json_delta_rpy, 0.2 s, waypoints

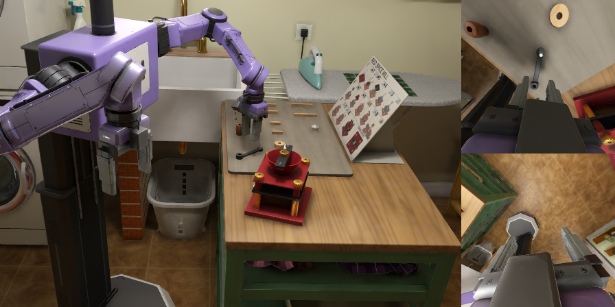R 351 -413 309, 0 0 -100, -21 -98 0, 94. L 396 299 89, 0 0 -100, 87 -50 0, 38. Base. Camera 823 -1181 851, -28 83 -48, 94 34 4

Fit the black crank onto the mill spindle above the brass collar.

{"right": {"position": {"x": 0.0, "y": -0.1, "z": -0.1}}, "left": {"position": {"x": 0.2, "y": 0.0, "z": -33.4}, "rotation": {"roll": -0.1, "pitch": -0.3, "yaw": -0.1}}}
